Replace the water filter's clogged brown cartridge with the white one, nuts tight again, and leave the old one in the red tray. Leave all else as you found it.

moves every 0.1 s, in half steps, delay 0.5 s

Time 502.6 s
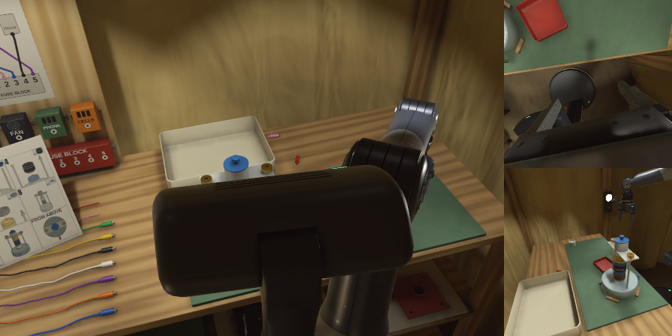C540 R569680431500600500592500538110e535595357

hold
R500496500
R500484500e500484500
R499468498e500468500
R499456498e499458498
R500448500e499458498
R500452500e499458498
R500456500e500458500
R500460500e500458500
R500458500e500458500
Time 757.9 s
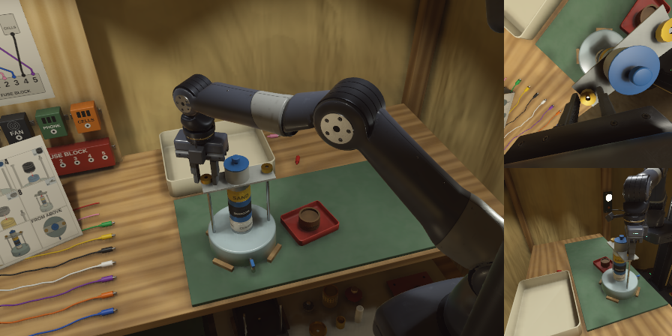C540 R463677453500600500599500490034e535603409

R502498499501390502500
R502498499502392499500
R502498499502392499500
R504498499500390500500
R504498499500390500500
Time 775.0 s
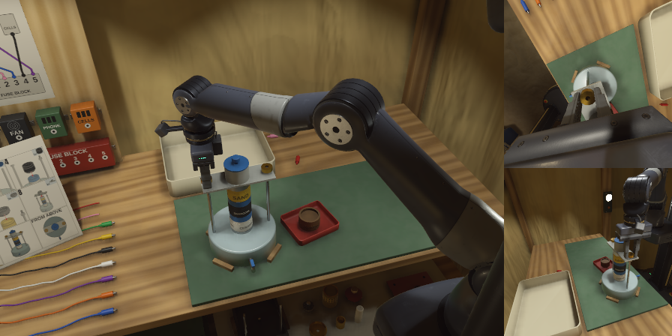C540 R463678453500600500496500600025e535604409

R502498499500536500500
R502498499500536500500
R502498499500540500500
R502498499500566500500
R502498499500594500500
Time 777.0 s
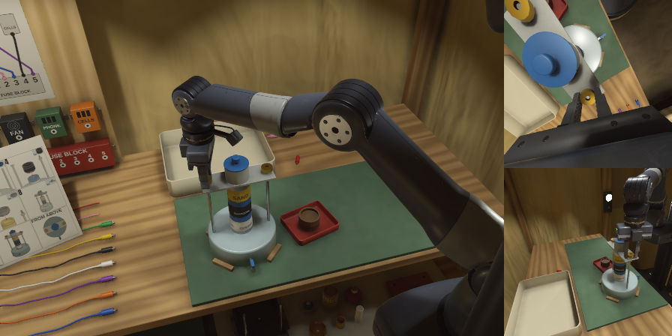C540 R463678453500600500485500401025e534604409

R504498499500408500509
R502498499501392502500
R501498497501390502500
R503498497500390500500
R501498497500390500500
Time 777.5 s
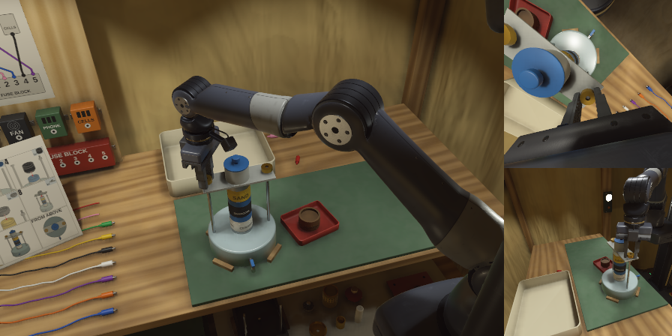C540 R463678453500600500472500404025e534604409

R502498499500390500500
R504498499500392500500
R504498499500392500500
R502498499500390500500
R502498499500390500500
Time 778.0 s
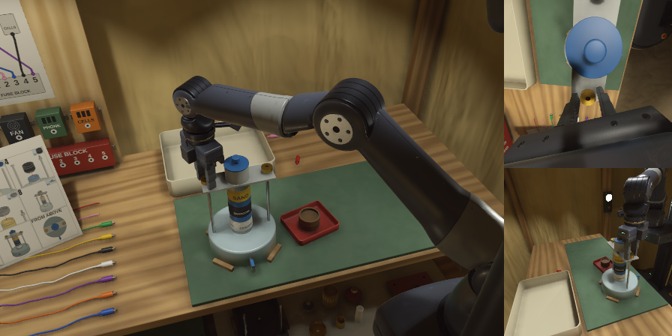C540 R463678453500600500567500426034e535603409

R502498499500390500500
R504498499501390502500
R503498497501390502500
R501496497500390500500
R502498499500392500500
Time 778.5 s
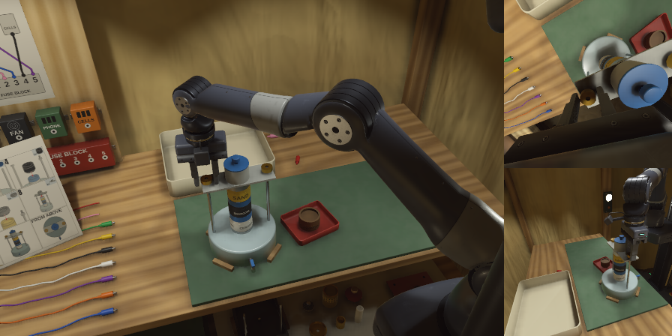C540 R463678453500600500599500510034e535604409

R502500499500390500500
R504498499502390499500
R504498499503390501500
R502496499501390502500
R502498499500392500500
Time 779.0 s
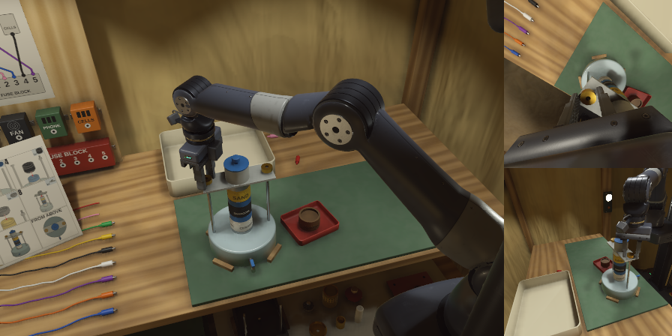C540 R463678452500600499532501595034e535604409

R503500497500392500500
R503498497500390500500
R502496499500392500500
R502498499500390500500
R502498499501390502500
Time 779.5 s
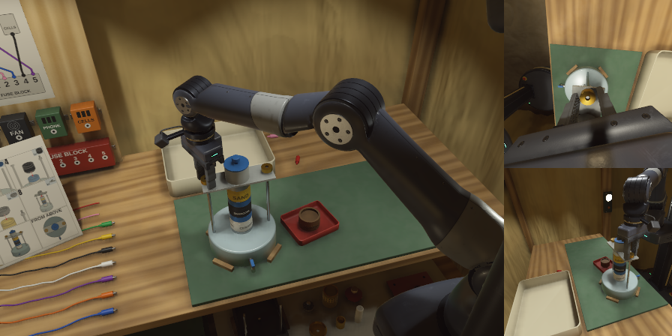C540 R463678453500600500434500575034e535604409

R504498499501392502500
R504498499501398502500
R502498499500438500500
R502498499500478500500
hold
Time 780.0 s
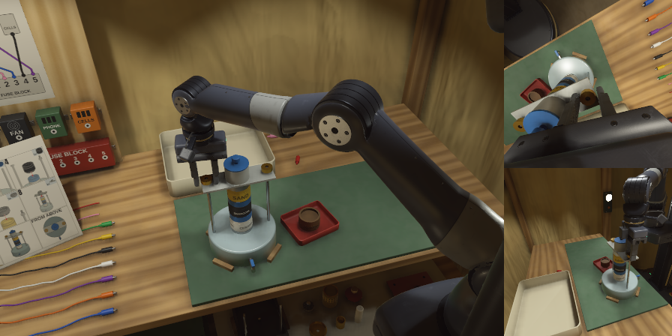C540 R463678453501600499402500481034e534604409

hold
R503496497500542500482
R503498497500586500500
R502498499500600500500
R502498499500602500500
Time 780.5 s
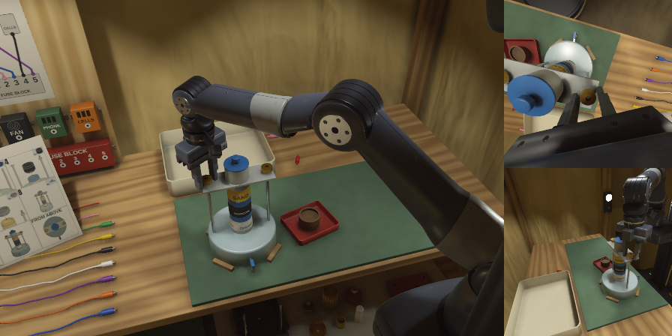C540 R463678453500600499429500429034e534604409

R502498499500602500500
R502498499500602500500
R502498499500600500500
R502498499500600500500
R502498499500602500500
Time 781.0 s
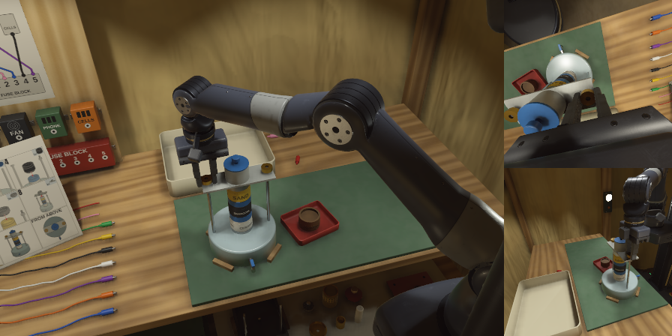C540 R463678452500600500402500482025e535604409

R504498499500602500500
R504498499500600500500
R504500499500602500500
R504500499498604501500
R504500499498600501500
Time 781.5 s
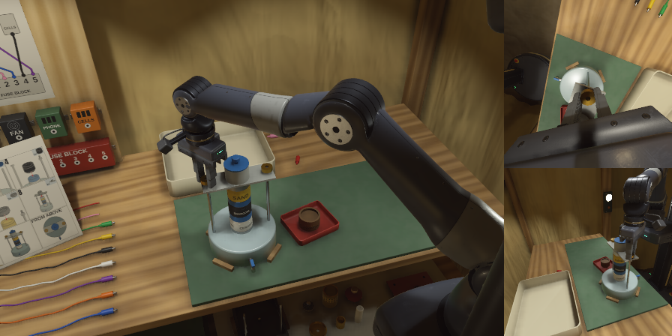C540 R463678453500600500429500571025e535604409

R504500499498600501500
R504500499498598501500
R504500499498578501500
R503498497498558501500
R503498497498548501500
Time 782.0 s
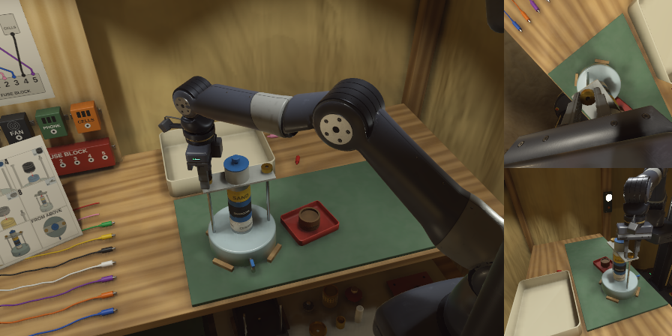C540 R463678453500600500519500598025e535603409

R503498497498546501500
R504498499498546501500
R502498499498546501500
R502498499498544501500
R501498497500544500500
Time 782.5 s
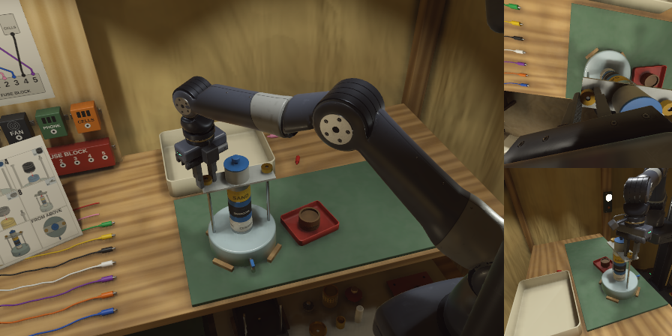C540 R463678453500600500580500560025e535603409

R501498497500546500500
R501498497500546500500
R502498499500544500500
R502498499500544500500
R502498499500546500500
